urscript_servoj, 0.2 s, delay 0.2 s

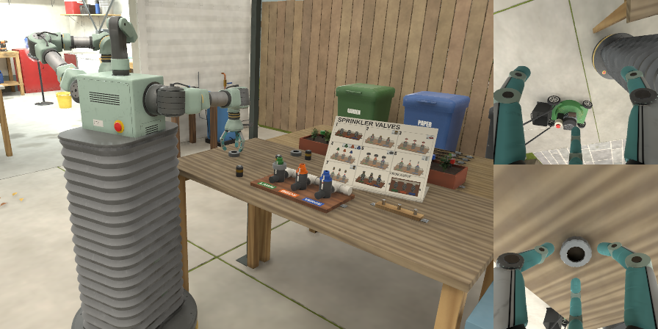R joints 86 16 -102 56 -113 92 0, 629 -140 45, 0 0 -100, -97 -23 0, 75, tips 0 -46 147, 40 23 147, -40 23 146. L joints -9 116 26 121 -95 108 -86, 333 386 313, 0 0 -100, 0 -100 0, 142, tips 0 82 147, 71 -41 147, -71 -41 147. Torso joints 401. Base. Camera -1131 -1144 644, 84 44 -32, 47 -88 2
servoj([1.5038, 0.2843, -1.7870, 0.9807, -1.9721, 1.5990, -0.0085]) # right
rq_move(120) # right
set_thumb([0.000, -0.046, 0.147]) # right
set_index([0.040, 0.023, 0.147]) # right
set_middle([-0.040, 0.023, 0.146]) # right
servoj([-0.1624, 2.0273, 0.4494, 2.1124, -1.6533, 1.8801, -1.4935]) # left
rq_move(0) # left
set_thumb([0.000, 0.082, 0.147]) # left
set_index([0.071, -0.041, 0.147]) # left
set_middle([-0.071, -0.041, 0.147]) # left
set_torso([0.401])
set_base([0.000, 0.000, 0.0000])

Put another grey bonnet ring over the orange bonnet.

servoj([1.5002, 0.2851, -1.7856, 0.9833, -1.9735, 1.5910, -0.0137]) # right
set_middle([-0.039, 0.023, 0.147]) # right
servoj([-0.1627, 2.0265, 0.4480, 2.1105, -1.6542, 1.8802, -1.4959]) # left
